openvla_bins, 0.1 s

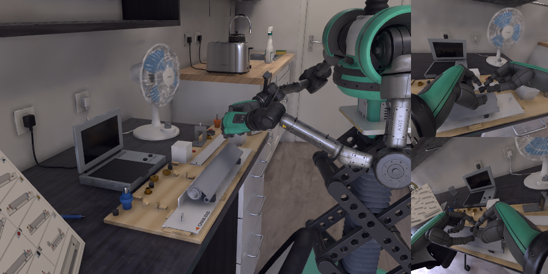R 97 -39 1194, -29 74 -61, -94 -10 32, 0, tips 15 35 124, 17 55 126, 6 45 63, -10 43 56, -22 42 50. L 93 -21 1172, 0 42 91, 95 28 -13, 16, tips 15 -25 124, 15 -68 126, 7 -43 75, -10 -40 66, -21 -39 59. Base. Camera 511, 0 -94 -33

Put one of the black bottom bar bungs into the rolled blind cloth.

128 128 128 128 128 128 0 128 128 128 128 128 128 128 128 128 128 128 128 128 128 128 128 128 128 128 128 128 19 128 128 128 128 128 128 128 128 128 128 128 128 128 128 128 128 128 128
